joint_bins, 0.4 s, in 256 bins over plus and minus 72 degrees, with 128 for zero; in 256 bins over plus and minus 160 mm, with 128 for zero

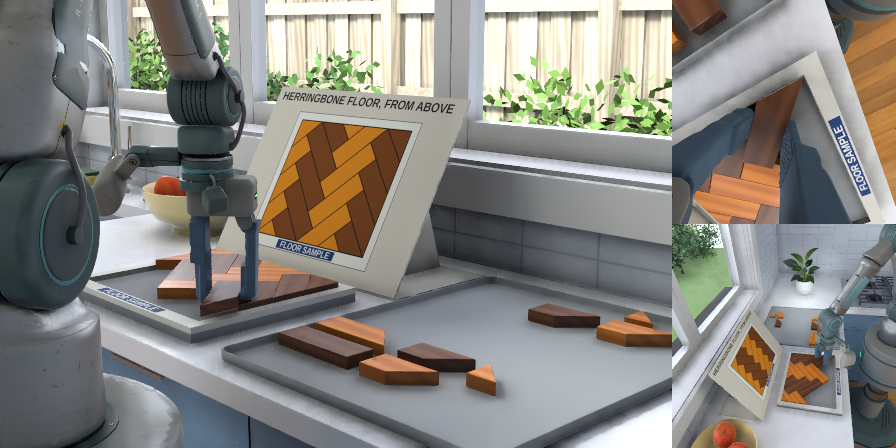R joints -46 22 123 1 36 -13, 335 316 39, -1 1 -100, -85 53 1, 39. Torso joints 196. Base. Camera -115 -853 379, 47 86 -20, 88 -48 -1

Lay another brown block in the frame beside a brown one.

128 128 128 128 128 128 153 128 128 128 128
